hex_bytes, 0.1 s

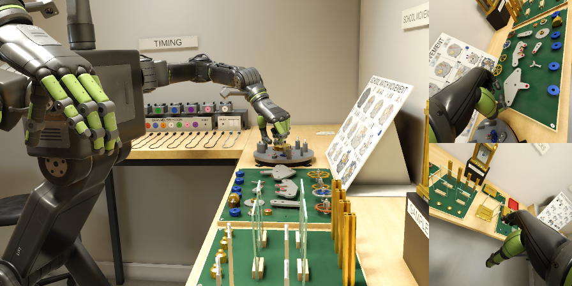R -178 90 472, 0 100 0, 93 0 -36, 96, tips 15 -12 123, 21 106 124, 4 106 125, -13 107 122, -28 104 102. L 159 266 1135, 9 100 -1, -56 6 83, 3, tips 18 -34 107, 18 -60 107, 7 -44 74, -10 -40 66, -21 -39 60. Base. Camera 344, -1 21 98, 100 5 0

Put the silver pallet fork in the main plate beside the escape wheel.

80080080080080080000080080080080080080080080080080080080080080080089879D81080B8008DEF84800800800800800800800800800800800800800800800800800800
